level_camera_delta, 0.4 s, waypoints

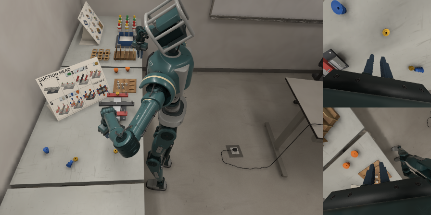R -104 926 1438, -1 100 -1, 94 1 -34, 14. L -235 1015 733, -9 99 7, -59 0 -81, 19. Base. Camera 1970, 5 72 69, 100 -7 0

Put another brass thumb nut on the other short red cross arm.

R501500500499500501500 L506513465525546522518 B500500500
